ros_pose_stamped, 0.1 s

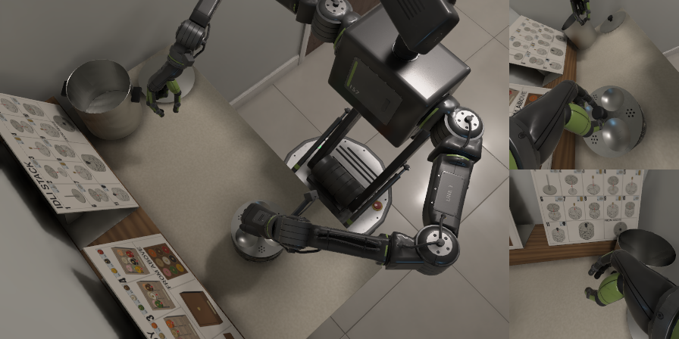R 507 -366 190, 24 49 -84, 88 -47 -2, 25, tips 15 27 124, 23 66 125, 6 67 125, -10 40 66, -21 39 59. L 520 51 165, -2 2 -100, -25 97 3, 16, tips 16 -24 124, 15 -65 126, 6 -45 64, -10 -43 56, -22 -41 51. Base. Camera 761 267 1349, -26 -27 -93, -76 65 2
right_pose: {position: {x: 0.5072, y: -0.3658, z: 0.1899}, orientation: {x: -0.825, y: -0.491, z: -0.235, w: 0.154}}
right_gripper: {position: 0.0248}
right_thumb: {thumb_x: 0.0147, thumb_y: 0.0268, thumb_z: 0.1241}
right_index: {index_x: 0.0234, index_y: 0.0663, index_z: 0.1254}
right_middle: {middle_x: 0.0059, middle_y: 0.0669, middle_z: 0.1247}
right_ring: {ring_x: -0.0096, ring_y: 0.0398, ring_z: 0.0656}
right_little: {little_x: -0.0213, little_y: 0.0391, little_z: 0.0593}
left_pose: {position: {x: 0.5203, y: 0.0508, z: 0.1653}, orientation: {x: 0.125, y: -0.992, z: -0.013, w: 0.009}}
left_gripper: {position: 0.0156}
left_thumb: {thumb_x: 0.0159, thumb_y: -0.0243, thumb_z: 0.1244}
left_index: {index_x: 0.0149, index_y: -0.0648, index_z: 0.1257}
left_middle: {middle_x: 0.0062, middle_y: -0.0450, middle_z: 0.0635}
left_ring: {ring_x: -0.0098, ring_y: -0.0427, ring_z: 0.0562}
left_little: {little_x: -0.0219, little_y: -0.0413, little_z: 0.0512}
base: {forward: 0.0000, left: 0.0000, turn_left: 0.000}

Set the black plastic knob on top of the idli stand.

right_pose: {position: {x: 0.5071, y: -0.3659, z: 0.1899}, orientation: {x: -0.825, y: -0.491, z: -0.235, w: 0.155}}
right_index: {index_x: 0.0234, index_y: 0.0661, index_z: 0.1255}
right_ring: {ring_x: -0.0097, ring_y: 0.0400, ring_z: 0.0649}
right_little: {little_x: -0.0212, little_y: 0.0391, little_z: 0.0588}
left_pose: {position: {x: 0.5176, y: 0.0501, z: 0.1651}, orientation: {x: -0.084, y: -0.996, z: -0.013, w: 0.000}}
left_gripper: {position: 0.0000}
left_thumb: {thumb_x: 0.0159, thumb_y: -0.0353, thumb_z: 0.1224}
left_index: {index_x: 0.0169, index_y: -0.0548, index_z: 0.1237}
left_middle: {middle_x: 0.0062, middle_y: -0.0443, middle_z: 0.0658}
left_ring: {ring_x: -0.0098, ring_y: -0.0417, ring_z: 0.0581}
left_little: {little_x: -0.0210, little_y: -0.0413, little_z: 0.0531}
base: {forward: 0.0000, left: -0.0001, turn_left: 0.000}
